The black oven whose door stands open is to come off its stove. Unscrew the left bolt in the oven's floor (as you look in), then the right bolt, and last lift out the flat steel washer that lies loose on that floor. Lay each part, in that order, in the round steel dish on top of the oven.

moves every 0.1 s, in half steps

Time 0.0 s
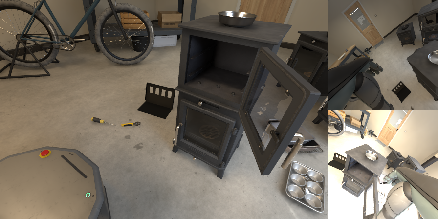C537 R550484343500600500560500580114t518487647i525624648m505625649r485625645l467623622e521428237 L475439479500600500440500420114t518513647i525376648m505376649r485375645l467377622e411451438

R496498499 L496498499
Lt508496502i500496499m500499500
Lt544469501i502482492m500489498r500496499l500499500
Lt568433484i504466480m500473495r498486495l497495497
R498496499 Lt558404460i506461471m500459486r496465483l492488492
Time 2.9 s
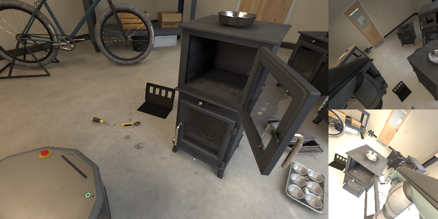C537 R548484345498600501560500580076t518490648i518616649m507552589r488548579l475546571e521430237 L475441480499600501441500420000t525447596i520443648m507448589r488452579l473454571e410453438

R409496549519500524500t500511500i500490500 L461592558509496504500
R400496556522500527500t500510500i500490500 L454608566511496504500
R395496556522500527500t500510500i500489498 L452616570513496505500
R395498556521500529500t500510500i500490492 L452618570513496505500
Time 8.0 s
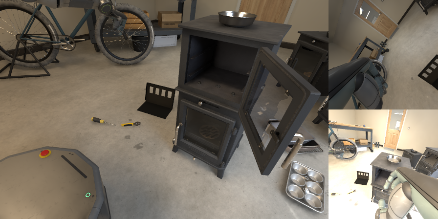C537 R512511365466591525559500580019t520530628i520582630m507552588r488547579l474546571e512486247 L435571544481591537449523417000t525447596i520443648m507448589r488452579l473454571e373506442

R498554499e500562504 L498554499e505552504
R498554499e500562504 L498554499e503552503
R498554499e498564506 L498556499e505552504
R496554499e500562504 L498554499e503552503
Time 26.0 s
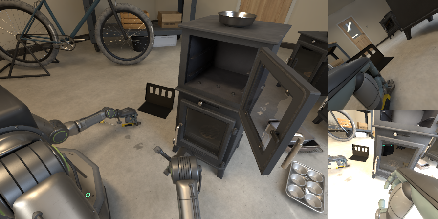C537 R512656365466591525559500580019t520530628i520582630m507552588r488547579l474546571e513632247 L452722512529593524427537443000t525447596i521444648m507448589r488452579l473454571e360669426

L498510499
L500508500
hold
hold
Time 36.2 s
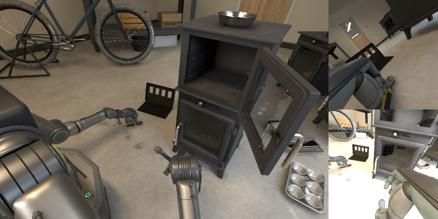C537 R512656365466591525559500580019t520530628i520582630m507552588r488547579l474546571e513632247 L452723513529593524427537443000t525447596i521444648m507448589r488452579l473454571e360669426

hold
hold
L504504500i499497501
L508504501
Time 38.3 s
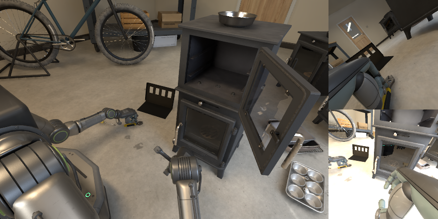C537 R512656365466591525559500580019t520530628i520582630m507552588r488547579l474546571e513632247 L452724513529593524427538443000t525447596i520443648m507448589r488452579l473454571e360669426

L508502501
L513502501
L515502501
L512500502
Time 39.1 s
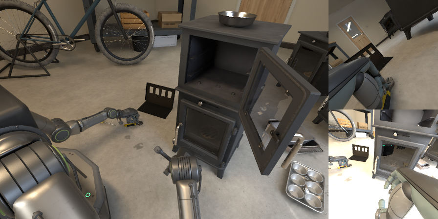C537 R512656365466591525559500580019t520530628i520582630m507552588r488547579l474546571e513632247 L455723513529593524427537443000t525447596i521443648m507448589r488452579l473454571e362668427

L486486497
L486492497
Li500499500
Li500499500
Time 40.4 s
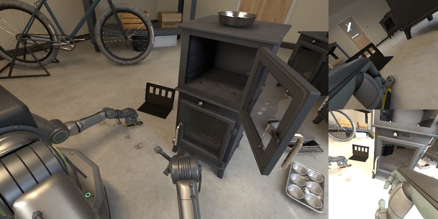C537 R512656365466591525559500580019t520530628i520582630m507552588r488547579l474546571e513632247 L452724513529593524427538443000t525447596i521444648m507448589r488452579l473454571e360669426

hold
L503504499
L508504501i499497501
L513504501
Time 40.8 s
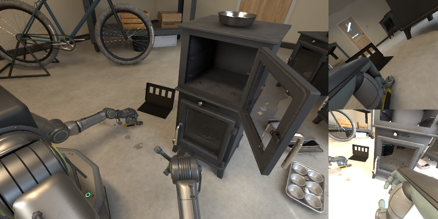C537 R512656365466591525559500580019t520530628i520582630m507552588r488547579l474546571e513632247 L453724513529593524427538443000t525447596i520443648m507448589r488452579l473454571e361669426

L515502501
hold
L506498500
L502490501
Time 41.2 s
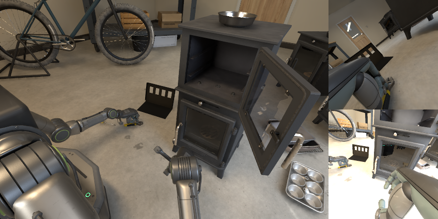C537 R512656365466591525559500580019t520530628i520582630m507552588r488547579l474546571e513632247 L455724513529593524427537443000t525447596i520442648m507448589r488452579l473454571e362668427

L500484500
L492482499
L486486497i500501500
L486492497
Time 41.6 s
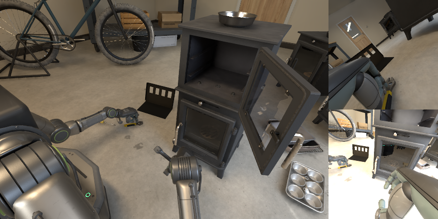C537 R512656365466591525559500580019t520530628i520582630m507552588r488547579l474546571e513632247 L453722513529593524427537443000t525447596i520442648m507448589r488452579l473454571e361668427

L492494499
hold
hold
hold
L489482517500498500500
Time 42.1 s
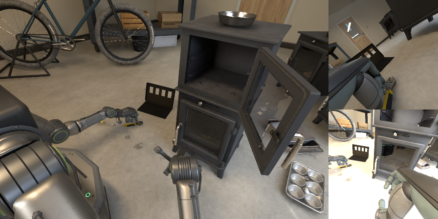C537 R512656365466591525559500580019t520530628i520582630m507552588r488547579l474546571e513632247 L453722513529593524427537443000t525447596i520443648m507448589r488452579l473454571e360669426

L479470537501496503500
L470466557505486510500
L466476566506478517500
L465484570508470524500
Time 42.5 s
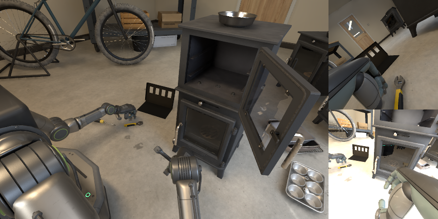C537 R512656365466591525559500580019t520530628i520582630m507552588r488547579l474546571e513632247 L449718520524593526429535439000t525447596i520443648m507448589r488452579l473454571e360667430

L462490573509466527500
L463490574511464528500
L463490576511462528500
L465490575511462528500
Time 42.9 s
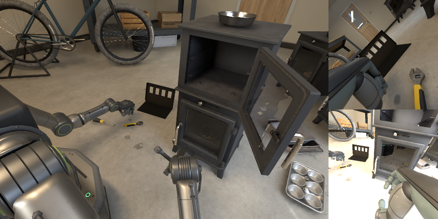C537 R512656365466591525559500580019t520530628i520582630m507552588r488547579l474546571e513632247 L442717532505594533437529428000t525447596i520443648m507448589r488452579l473454571e364663435

L466492573511464528500
L470492561510470525500
L477492549507476520500
L484494530
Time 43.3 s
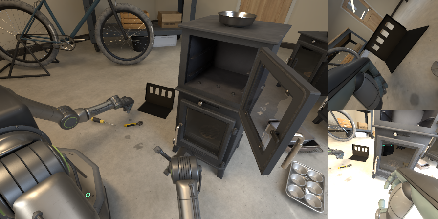C537 R512656365466591525559500580019t520530628i520582630m507552588r488547579l474546571e513632247 L436716543486592537447524419000t525447596i520443648m507448589r488452579l473454571e371655441

L492496516503492508500
L496498505
hold
hold
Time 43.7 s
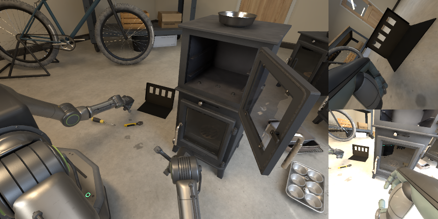C537 R512656365466591525559500580019t520530628i520582630m507552588r488547579l474546571e513632247 L435715545482591537449524418000t525447596i520443648m507448589r488452579l473454571e373653443

hold
L511502483498506495500
L522504464496514488500
L535508443493522480500
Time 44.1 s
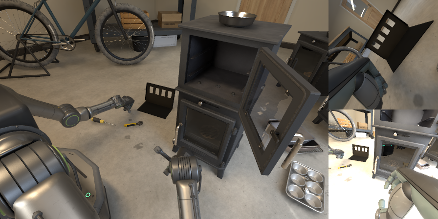C537 R512656365466591525559500580019t520530628i520582630m507552588r488547579l474546571e513632247 L437716543484592537447524419000t525447596i520443648m507448589r488452579l473454571e373655441

L543508433491528477500
L547508428492530476500
L548510424492532476500
L550510425491532473500
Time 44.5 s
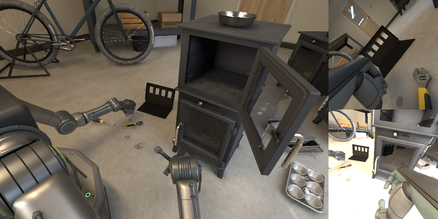C537 R512656365466591525559500580019t520530628i520582630m507552588r488547579l474546571e513632247 L444717532501594534438527426000t525447596i520443648m507448589r488452579l473454571e368661435

L550510425491532473500
L549510427491532473500
L546508430491530473500
L540508440491526477500
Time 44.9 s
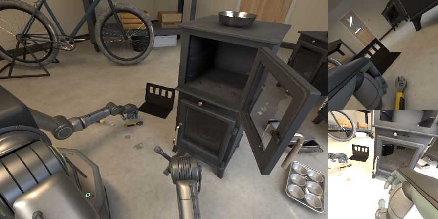C537 R512656365466591525559500580019t520530628i520582630m507552588r488547579l474546571e513632247 L453719519519594528430533436000t525447596i520443648m507448589r488452579l473454571e365666429

L530506454494522483500
L520504471496514488500
hold
hold
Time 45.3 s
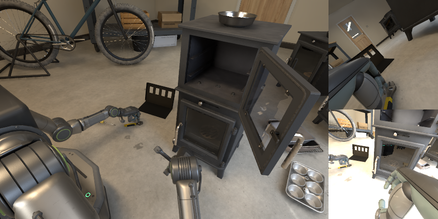C537 R512656365466591525559500580019t520530628i520582630m507552588r488547579l474546571e513632247 L457720513529593524427537442000t525447596i520443648m507448589r488452579l473454571e364667428

hold
hold
L499506497
L498514499
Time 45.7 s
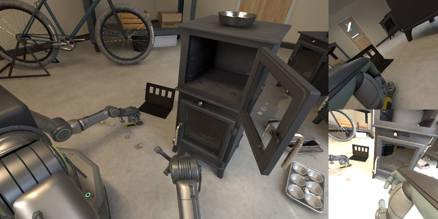C537 R512656365466591525559500580019t520530628i520582630m507552588r488547579l474546571e513632247 L458721513530593523428538442000t525447596i520443648m507448589r488452579l473454571e364667428

L499518497
L498516499
L500510500
L500508500
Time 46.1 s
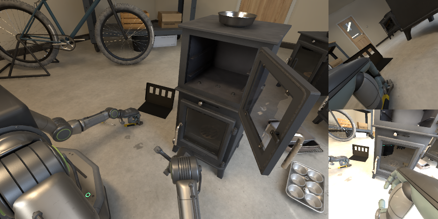C537 R512656365466591525559500580019t520530628i520582630m507552588r488547579l474546571e513632247 L457724513530593523428538442000t525447596i520443648m507448589r488452579l473454571e364667428

L500506500
Li500501500
L504500500
L508500501
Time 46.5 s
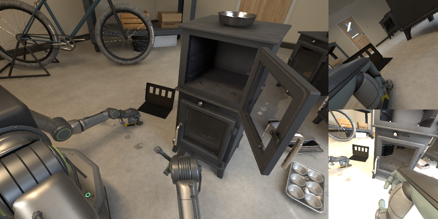C537 R512656365466591525559500580019t520530628i520582630m507552588r488547579l474546571e513632247 L458724513530593523428538442000t525447596i521444648m507448589r488452579l473454571e365666428

L512500502
L512500502
L510500502i500498501
L506496502
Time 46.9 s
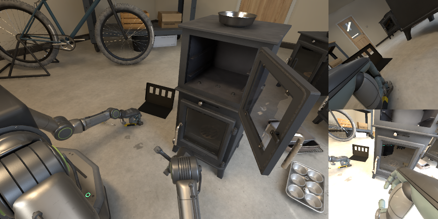C537 R512656365466591525559500580019t520530628i520582630m507552588r488547579l474546571e513632247 L459724513530593523428537442000t525447596i521444648m507448589r488452579l473454571e366665429

L502490501i500498501
L498482499
L492476499
L486474497
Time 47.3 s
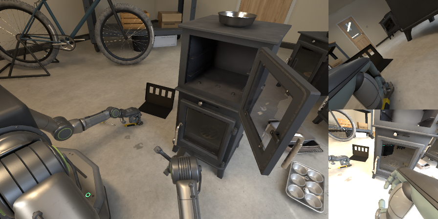C537 R512656365466591525559500580019t520530628i520582630m507552588r488547579l474546571e513632247 L459722513530593523428538442000t525447596i521444648m507448589r488452579l473454571e366666429

L486480497
Li500499500
hold
hold
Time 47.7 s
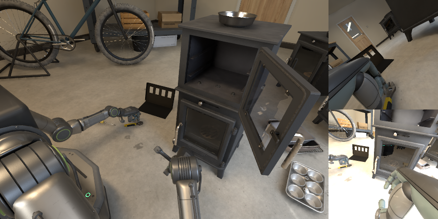C537 R512656365466591525559500580019t520530628i520582630m507552588r488547579l474546571e513632247 L458720513529593523427537442000t525448596i521445647m507448589r488452579l473454571e364667428

Li499498501
hold
L500502500
L499512502
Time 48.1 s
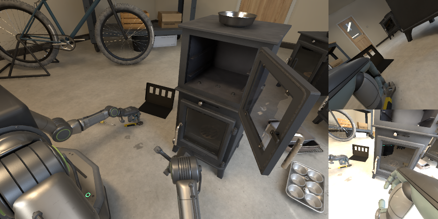C537 R512656365466591525559500580019t520530628i520582630m507552588r488547579l474546571e513632247 L458720513530593523428537442000t525447596i520443648m507448589r488452579l473454571e364667428

L497520501
L497520501
L500516500
L500510500
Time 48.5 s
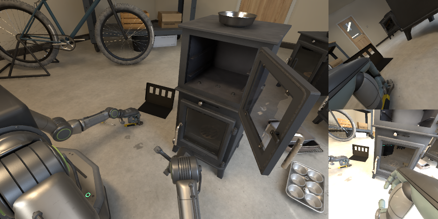C537 R512656365466591525559500580019t520530628i520582630m507552588r488547579l474546571e513632247 L457724513530593523428538442000t525447596i520443648m507448589r488452579l473454571e364666428

hold
L500504500
L502502501i500501500
L506502500
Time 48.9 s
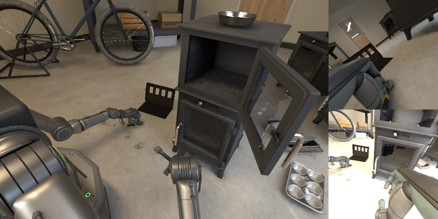C537 R512656365466591525559500580019t520530628i520582630m507552588r488547579l474546571e513632247 L458724513530593523428538442000t525447596i521444648m507448589r488452579l473454571e365666428

L510500502
L514500503i500499500
L514500503
L512500502
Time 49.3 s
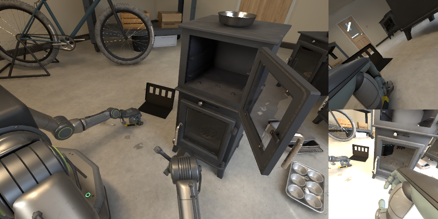C537 R512656365466591525559500580019t520530628i520582630m507552588r488547579l474546571e513632247 L460724514530593523428538442000t525448596i521446647m507448589r488452579l473454571e366665429

L506494500
L503486499i499497501
L494478498
L486474497500502500500i499496501
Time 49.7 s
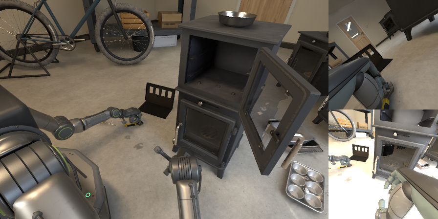C537 R512656365466591525559500580019t520530628i520582630m507552588r488547579l474546571e513632247 L460723514529593523427537442000t525448596i521444648m507448589r488452579l473454571e367665429

L484476496i500498501
L488484498
L494492498500500500500
hold
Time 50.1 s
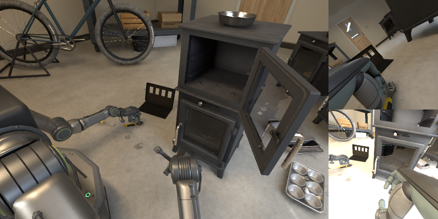C537 R512656365466591525559500580019t520530628i520582630m507552588r488547579l474546571e513632247 L458720513529593523427537443000t525447596i521443648m507448589r488452579l473454571e364666428

hold
hold
L498508499
L496516499
L496520499
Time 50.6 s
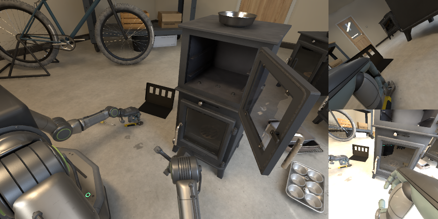C537 R512656365466591525559500580019t520530628i520582630m507552588r488547579l474546571e513632247 L458722513529593523427537443000t525447596i521443648m507448589r488452579l473454571e364667428

L498516499
L498512499
L500508500
hold
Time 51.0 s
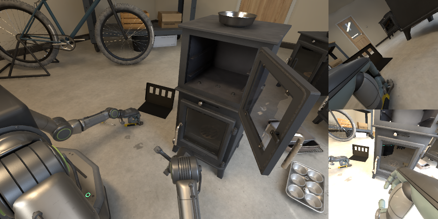C537 R512656365466591525559500580019t520530628i520582630m507552588r488547579l474546571e513632247 L457724513529593523427537443000t525447596i521442648m507448589r488452579l473454571e364666428

Li500501500
L504502500
L508502501
L514500503
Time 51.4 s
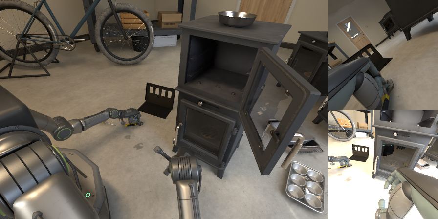C537 R512656365466591525559500580019t520530628i520582630m507552588r488547579l474546571e513632247 L458724513529593523427537443000t525447596i521445648m507448589r488452579l473454571e365666429

L514500503i499499500
L512500502
L508498501i499498501
L504490500i499497501
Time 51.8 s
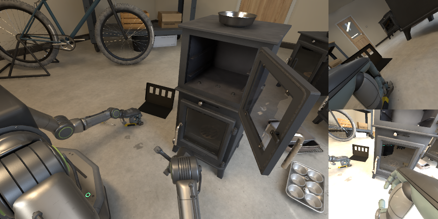C537 R512656365466591525559500580019t520530628i520582630m507552588r488547579l474546571e513632247 L460724514529593523427537443000t525448596i521444648m507448589r488452579l473454571e367665430

L500482500i499497501
L493474497i499498501
L484472496
L484478496i500501500
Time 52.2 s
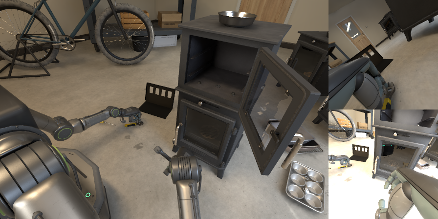C537 R512656365466591525559500580019t520530628i520582630m507552588r488547579l474546571e513632247 L459721513529593523427537443000t525447596i520443648m507448589r488452579l473454571e366666429

hold
hold
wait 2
L498508499502498501500
L498518499
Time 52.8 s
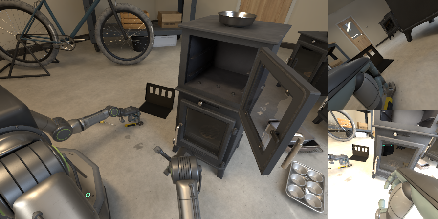C537 R512656365466591525559500580019t520530628i520582630m507552588r488547579l474546571e513632247 L458720513529593523427537443000t525447596i520443648m507448589r488452579l473454571e364667428

L499522497
L498520499
L500512500
L500510500
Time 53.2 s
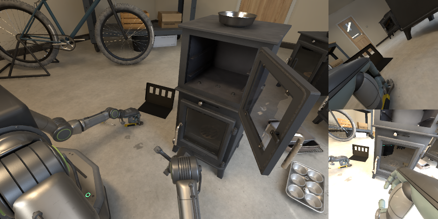C537 R512656365466591525559500580019t520530628i520582630m507552588r488547579l474546571e513632247 L458724513529593524427537442000t525447596i520443648m507448589r488452579l473454571e365667428

Li500501500
hold
L504502500
L508500501i500499500
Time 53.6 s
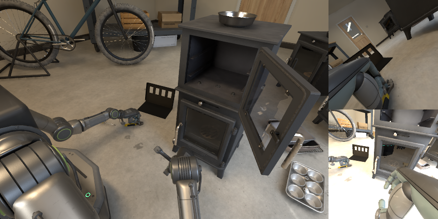C537 R512656365466591525559500580019t520530628i520582630m507552588r488547579l474546571e513632247 L458724513529593524427538442000t525447596i521444648m507448589r488452579l473454571e365666428

L512500502
L514500503
L512500502
L508498501
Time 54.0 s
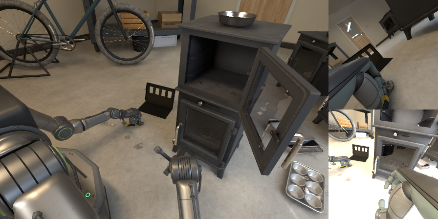C537 R512656365466591525559500580019t520530628i520582630m507552588r488547579l474546571e513632247 L460724514529593524427537442000t525448596i521446647m507448589r488452579l473454571e367665429

L504492500
L498484499i499496501
L493482497
L484484496
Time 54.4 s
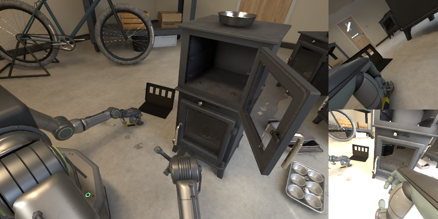C537 R512656365466591525559500580019t520530628i520582630m507552588r488547579l474546571e513632247 L460723514529593524427537442000t525448596i521445647m507448589r488452579l473454571e367665429

L484494496i500497501
L486504497i500498501
L494508500
L497510501
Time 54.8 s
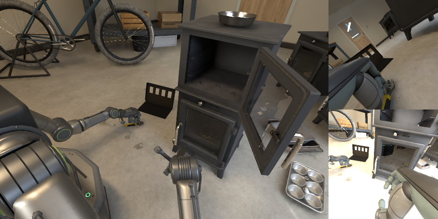C537 R512656365466591525559500580019t520530628i520582630m507552588r488547579l474546571e513632247 L458723513529593524427537442000t525448596i521444648m507448589r488452579l473454571e365667428

L500508500
L500508500
hold
hold
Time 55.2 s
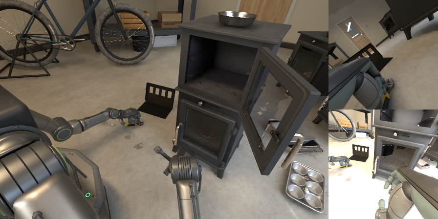C537 R512656365466591525559500580019t520530628i520582630m507552588r488547579l474546571e513632247 L458724513529593524427537442000t525447596i521443648m507448589r488452579l473454571e365666428

L504502500i499500500
L508502501
L514500503
L514500503
